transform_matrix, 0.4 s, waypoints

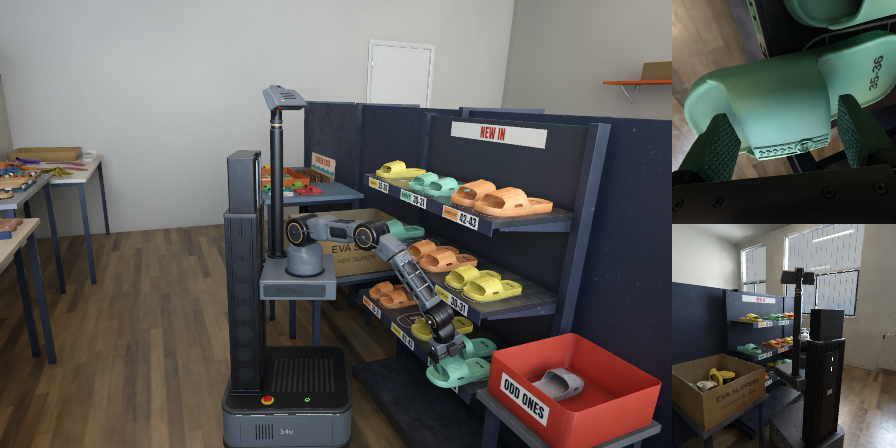R 543 -375 560, 31 11 -94, 89 31 33, 88. Base. Camera 86 -1603 1375, 5 96 -27, 100 -5 3
matrix: -0.324 0.893 0.312 0.543 0.946 0.305 0.108 -0.375 0.002 0.330 -0.944 0.560; gripper: 0.088
base: 0.000 0.000 0.000

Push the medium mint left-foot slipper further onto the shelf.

matrix: -0.333 0.857 0.392 0.543 0.943 0.300 0.144 -0.375 0.006 0.418 -0.908 0.564; gripper: 0.092
